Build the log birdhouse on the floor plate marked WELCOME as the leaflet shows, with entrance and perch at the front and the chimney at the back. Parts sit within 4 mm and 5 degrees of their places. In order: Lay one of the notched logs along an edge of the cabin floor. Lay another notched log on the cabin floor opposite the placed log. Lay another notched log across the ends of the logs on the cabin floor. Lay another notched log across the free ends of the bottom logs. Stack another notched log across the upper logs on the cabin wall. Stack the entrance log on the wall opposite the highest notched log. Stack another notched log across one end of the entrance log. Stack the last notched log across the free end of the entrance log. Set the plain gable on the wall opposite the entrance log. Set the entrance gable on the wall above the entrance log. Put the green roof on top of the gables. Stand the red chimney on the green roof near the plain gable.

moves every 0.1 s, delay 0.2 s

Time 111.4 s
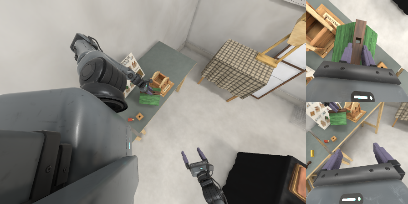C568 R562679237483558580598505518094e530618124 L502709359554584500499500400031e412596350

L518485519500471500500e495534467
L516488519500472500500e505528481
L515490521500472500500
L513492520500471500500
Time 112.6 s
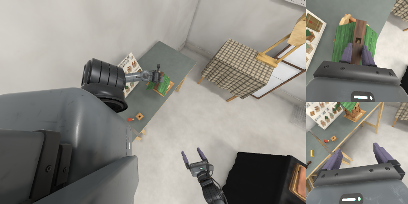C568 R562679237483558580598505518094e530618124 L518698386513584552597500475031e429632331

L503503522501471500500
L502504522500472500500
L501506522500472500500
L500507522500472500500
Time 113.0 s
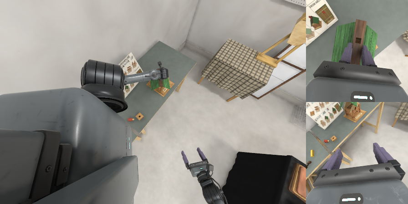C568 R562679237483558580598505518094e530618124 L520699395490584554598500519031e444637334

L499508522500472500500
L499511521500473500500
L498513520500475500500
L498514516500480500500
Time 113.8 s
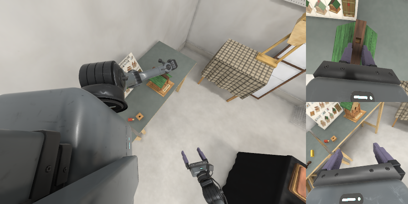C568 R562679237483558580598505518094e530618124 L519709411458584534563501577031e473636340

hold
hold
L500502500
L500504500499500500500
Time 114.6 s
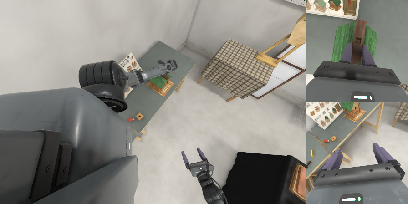C568 R562679237483558580598505518094e530618124 L519712411457584533562501578031e475636340

L500505500
L501505500
L500505500
L500505500
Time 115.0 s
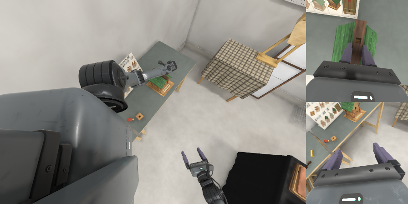C568 R562679237483558580598505518094e530618124 L519714411457584533562501578031e476636340

L500505500
L500505500
L501505500
L500503500
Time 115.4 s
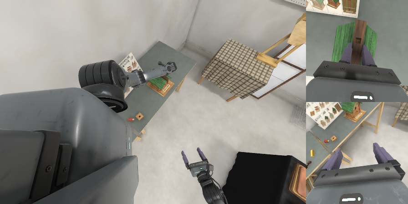C568 R562679237483558580598505518094e530618124 L519717411457584533562500578031e478635340

hold
hold
L500500500500500500518
hold
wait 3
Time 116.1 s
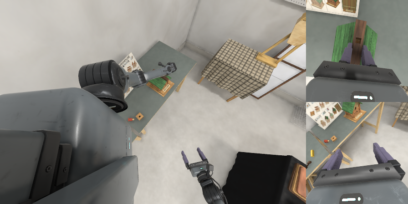C568 R562679237483558580598505518094e530618124 L519718411457584534562500579031e479635340

hold
hold
hold
L500484500
L500467500
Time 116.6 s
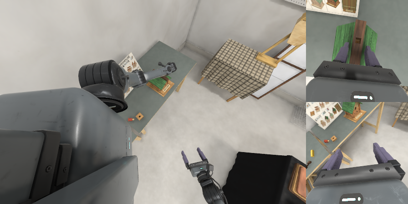C568 R562679237483558580598505518094e530618124 L519718411457584533562500579049e479635340

L499453501
L500445501
L500442501
L499443500
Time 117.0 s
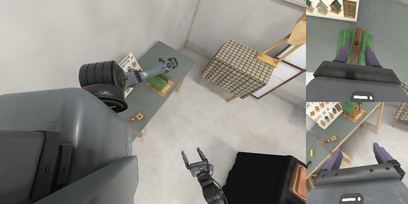C568 R562679237483558580598505518094e530618124 L519699412458584534562500578049e470635341

L499450500
L500461500
L500478499
hold
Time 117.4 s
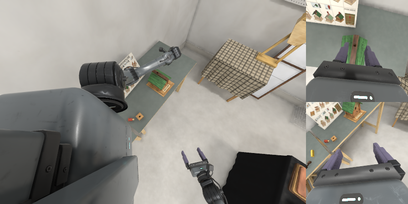C568 R562679237483558580598505518094e530618124 L519677412458584534562500578049e466634344

hold
hold
B500500501
B500500508
B500501520
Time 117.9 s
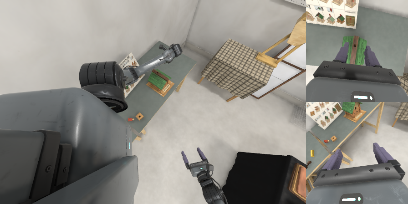C568 R562679237483558580598505518094e530618124 L519675411457584533562500578049e466633344

B500501534
B500501548
B501501559
B501501566
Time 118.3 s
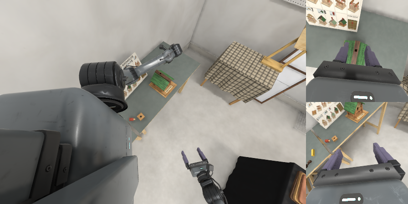C569 R559677242480558579598505521094e532617130 L510674415456584532559500580049e457632346

B500501570
B500501572
B500501570
B500501565
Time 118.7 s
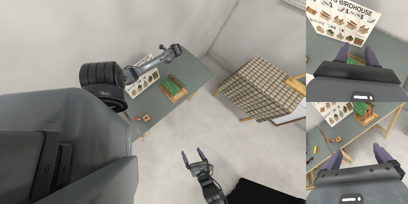C568 R555681242478558579597505523094e532621131 L503678415456584531558500582049e451636345

B500501558
L500500500 B501501547
B501500534
B500500520
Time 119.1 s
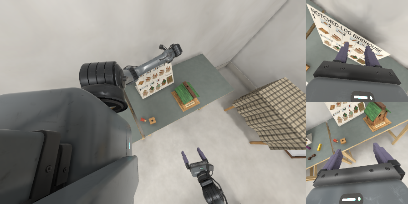C568 R560680242481558579598505520094e530620128 L513677415457584532560500580049e462635347

hold
hold
hold
hold
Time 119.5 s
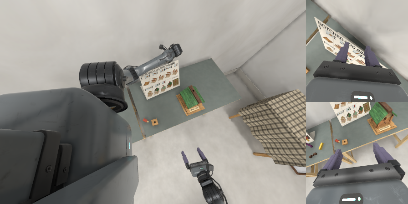C569 R560682236483558580598505517094e528621124 L518678411457584534562500578049e465636344

hold
hold
L502500501501500499500
L505501502504501498500
L509502503508501497500
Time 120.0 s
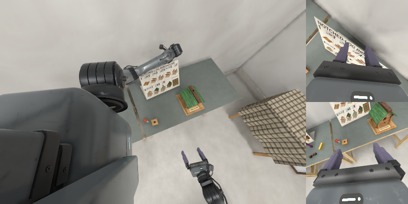C569 R560681236483558580598505517094e528621124 L518678411457584534562500578049e465636344

L514503504511502495500
L519504504513504493500
L523506502515505491500
L527508498516506488500
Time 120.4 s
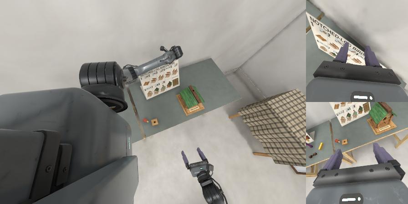C569 R560681236483558580598505517094e528621124 L522679412462582543563489577049e463635345

L530512492516508485500
L531516485514510482500
L530521476511512480500
L526526466508514479500e483487511
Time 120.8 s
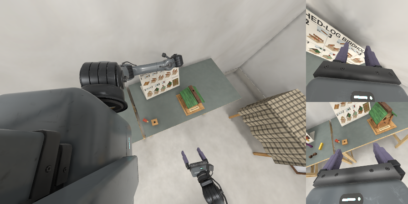C569 R560681236483558580598505517094e528621124 L535684410485573567565456562049e457631349

L520532455503516478500e482484512
L511536445497516477500e482483511
L499539435491516478500e482482511
L485541428486516480500e483481511
